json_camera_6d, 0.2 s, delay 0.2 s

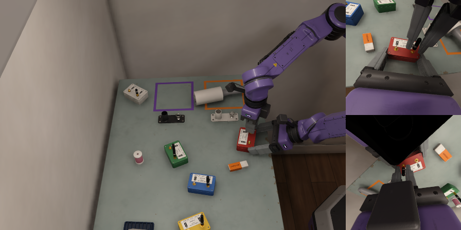R 256 38 1195, 8 65 76, -49 69 -53, 16. L 269 82 1210, -79 21 58, 25 -75 62, 79. Base. Camera 1815, -8 -65 -76
{"right": {"position": [0.256, 0.038, 1.195], "rotation": [0.867, 0.327, -0.376, -0.491, 0.688, -0.535], "gripper": 0.016}, "left": {"position": [0.269, 0.082, 1.210], "rotation": [-0.561, -0.632, -0.534, 0.255, -0.746, 0.615], "gripper": 0.079}, "base": [0.000, 0.000, 0.000]}

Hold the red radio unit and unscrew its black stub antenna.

{"right": {"position": [0.257, 0.038, 1.195], "rotation": [0.036, 0.758, -0.652, -0.996, 0.079, 0.038], "gripper": 0.016}, "left": {"position": [0.269, 0.082, 1.210], "rotation": [-0.561, -0.632, -0.535, 0.255, -0.746, 0.615], "gripper": 0.069}, "base": [0.000, 0.000, 0.000]}
